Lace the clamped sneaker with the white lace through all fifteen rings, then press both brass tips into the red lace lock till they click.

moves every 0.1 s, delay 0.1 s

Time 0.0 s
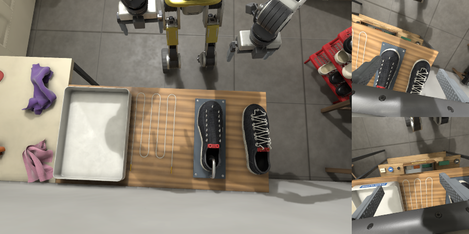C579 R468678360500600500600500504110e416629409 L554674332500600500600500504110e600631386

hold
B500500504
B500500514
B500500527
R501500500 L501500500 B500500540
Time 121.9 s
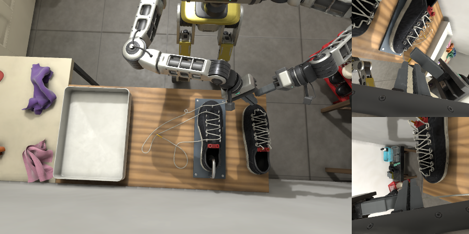C579 R567701300569567472428567481003e463679340 L568697307428567481436425483011e659669368

L494511499484515495500
L492513499483516495500
L493509499
L496503499498502500500
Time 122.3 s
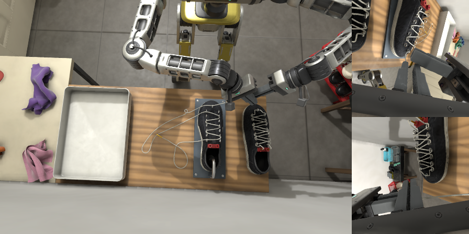C579 R567701300569567472428567481003e463679340 L565702307428567481431428509011e658671366

L499501500
L500500500500500500489
hold
hold
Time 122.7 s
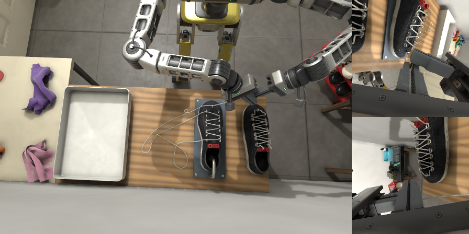C579 R567701300569567472428567480003e463679340 L565702307428567481431428510003e658671366

hold
R500500500499501500500
hold
hold
hold
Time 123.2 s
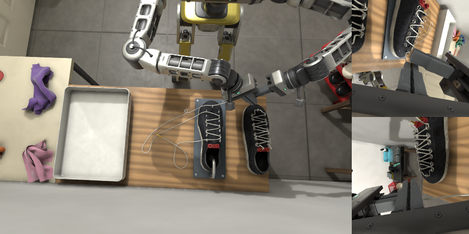C579 R567701300569567471428566481003e463679340 L565702307428567481431428510003e658671366

R500500500500500500511
hold
hold
hold
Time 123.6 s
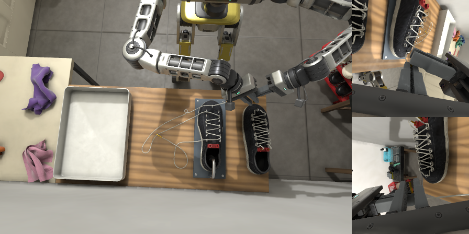C579 R567701300569567471428566481014e463679340 L565702307428567481431428509003e658671366

R496498501500500500506
R480488504
R462479508 L500502500499502498500
R448486505 L498509499494513491500e492493489
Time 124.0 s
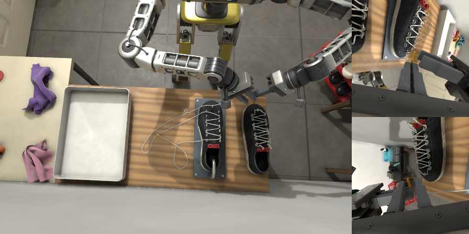C579 R558696302569567471428566481020e455678343 L565702307428567481431429511003e658671366

R442499500 L497517498489526482500
R440506497 L497519496486532478500
R439507497 L498519495486532478500
R440507498 L498519495486532478500
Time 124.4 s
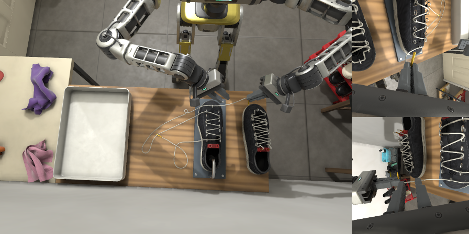C579 R532697303569566471428567481020e435682354 L564710305446584494428457554003e649667355

R440506498 L497518494485532478500
R440506497e468502534 L496517493485532479500
R440506497e473502533 L496516493486532478500e474489481
R441505497 L496515492486532478500e472486482
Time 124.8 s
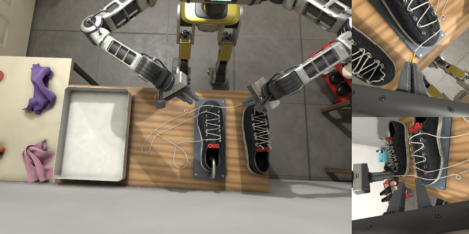C579 R505699302569566471428567480020e422684370 L562718302473596494457493590003e637663346

R442506498 L494515492486532479500e473488484
R450506498 L491515493487529480500
R462504498 L487513493489525483500
R479503499 L480515495493515490500
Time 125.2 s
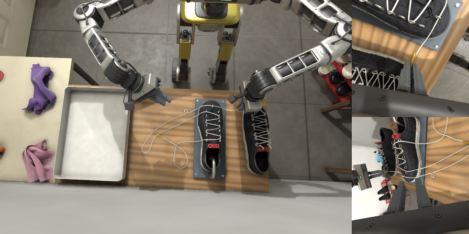C579 R483701302569566471428567480020e416685380 L558724299497598481502519598003e625659339

L474517497
L480517497
L490514497
L497508499
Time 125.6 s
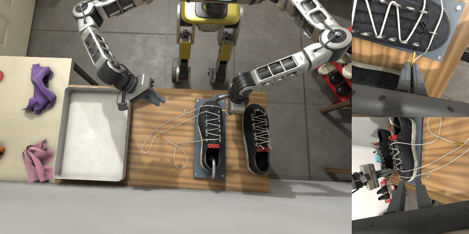C579 R482702302569566472428567480020e415685381 L550731298499598478507522597003e616662335

hold
L500500500
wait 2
L500501500
L498501500
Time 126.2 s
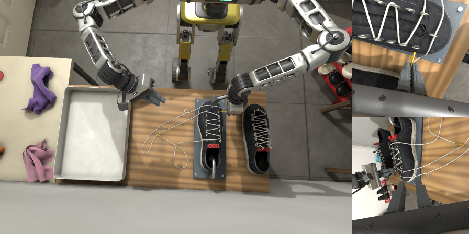C579 R482702302569567471428566480020e415685381 L550732298499598478506522597003e616663335

L493501500
L487501500
L485502500
L485502500
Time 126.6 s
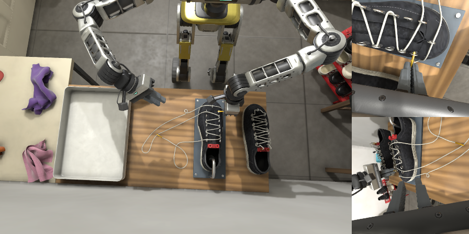C579 R482702302569567471428566480020e415685381 L545733298499598479506521597003e612663334

L491501500
L497500500500500500513
hold
L500499500
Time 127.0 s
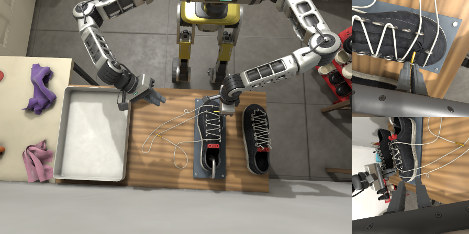C579 R482702302569567471428566480020e415685381 L543733298499598479506521597016e610663333

hold
L501497501
L501492502
L498487503
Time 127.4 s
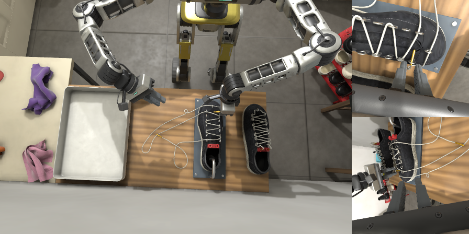C579 R482702302569567472428566480020e415685381 L543731299499598479506522597016e610662333

L488490503
L479497502
L485500500
L495500500
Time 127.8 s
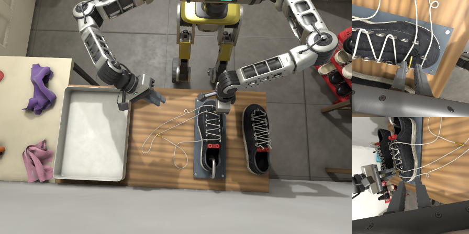C579 R482702302569567471428566480020e415685381 L537729299499598479506521597016e605662333

hold
hold
hold
hold
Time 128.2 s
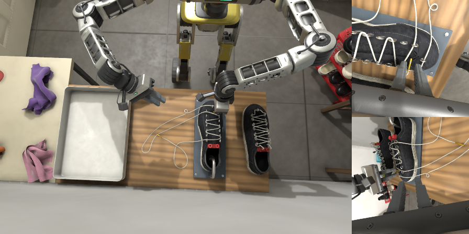C579 R482702302569567471428566480020e415685381 L537729300499598479506521597016e605661333

hold
hold
L498506498
L497512497
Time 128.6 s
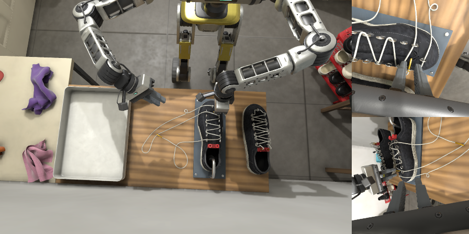C579 R482702302569567471428566480020e415685381 L537730299499598479506522597016e605662332

L497514497e495505498
L499512498e497503499
L500506499
L500503500
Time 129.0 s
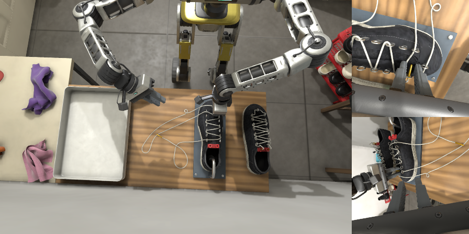C579 R482702302569567471428566480020e415685381 L536734298499598478506522597016e603663332

R500500499 L500503500501500500484
L500503500
hold
hold
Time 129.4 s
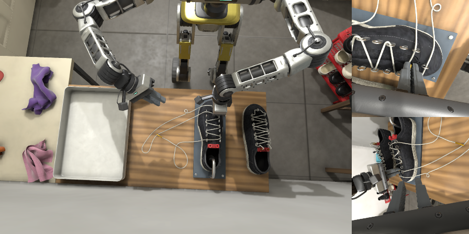C579 R482702302569567471428566480020e416685381 L536733298499598478506522597003e603663332

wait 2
L493498502
L487491503501500501500
L488484501502495504500
L494480499505489509500
